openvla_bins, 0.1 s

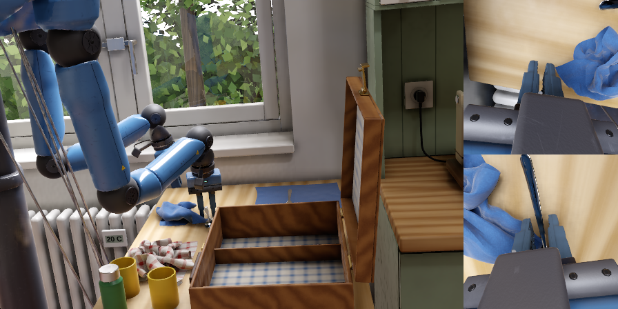R -70 165 1721, 9 92 38, 99 -13 8, 22. L -173 88 1859, 27 91 33, -9 36 -93, 10. Base. Camera 659, -10 -95 -28

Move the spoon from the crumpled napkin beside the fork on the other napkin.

128 128 128 128 128 128 0 128 128 128 128 128 128 27 128 128 128
